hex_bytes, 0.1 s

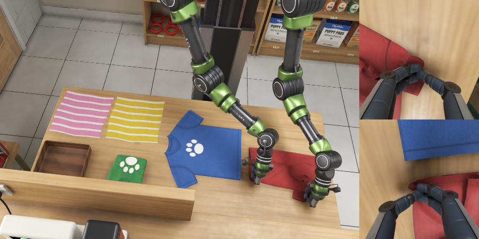R 384 1342 596, 0 100 0, 14 0 99, 0, tips 0 0 139, 12 4 142, -12 4 142. L 604 1341 501, 0 100 0, -14 0 -99, 0, tips 0 3 140, 12 -5 143, -12 -6 144. Base. Camera 1356, 3 83 56, 100 -4 0

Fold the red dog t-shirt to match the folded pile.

800800800800800800FFF800800800800800800800800800800800800800800800FFF800800800800800800800800800800800800
